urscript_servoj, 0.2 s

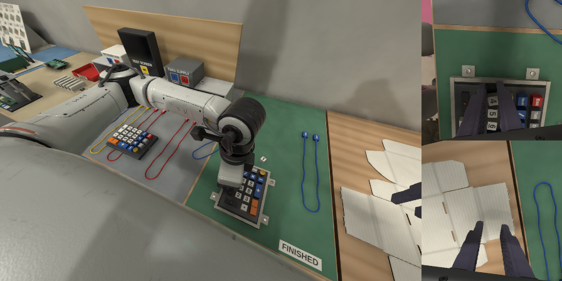R joints 96 71 -85 114 96 -99 -116, 398 -335 127, 0 0 -100, 34 94 0, 30. L joints 79 25 -85 125 -98 96 20, 309 56 39, 0 0 -100, 98 20 0, 17. Torso joints 297. Base. Head 25 52. Camera 138 32 459, 56 26 -79, 42 -91 0
servoj([1.6749, 1.2328, -1.4765, 1.9943, 1.6777, -1.7295, -2.0269]) # right
rq_move(196) # right
servoj([1.3788, 0.4366, -1.4748, 2.1745, -1.7072, 1.6797, 0.3555]) # left
rq_move(220) # left
set_torso([0.297])
set_base([0.000, 0.000, 0.0000])
set_head([0.4380, 0.9072])

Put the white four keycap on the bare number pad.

rq_move(195) # right
servoj([1.3781, 0.4369, -1.4757, 2.1731, -1.7089, 1.6785, 0.3530]) # left
rq_move(190) # left
set_base([0.000, 0.000, -0.0001])
